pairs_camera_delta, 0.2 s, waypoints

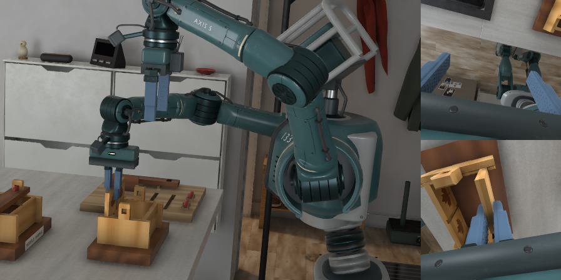R -237 131 1695, -8 97 22, -99 -10 11, 9. L -104 -59 1354, -7 98 21, 12 -20 97, 110. Base. Camera 1545, 7 -98 -21

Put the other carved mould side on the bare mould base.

R: position x=-2 y=+30 z=+6 rotation rx=-0.2 ry=-0.4 rz=-0.4 grip=-9 | L: position x=+0 y=+0 z=+0 | base forward=-1 left=+0 turn_left=+0.0
